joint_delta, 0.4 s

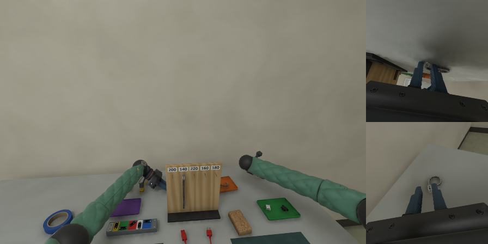R joints 63 50 -75 74 -160 73 90, 985 -622 84, 47 -65 -60, -81 -59 0, 22. L joints 59 6 -47 39 -88 82 -88, 984 -54 15, -19 -74 -64, 97 -25 0, 17. Torso joints 776. Base. Camera 160 -20 726, 93 -14 -33, -15 -99 0

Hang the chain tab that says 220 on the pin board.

R500500500499500500500500 L500499499499500500500483 B500500500
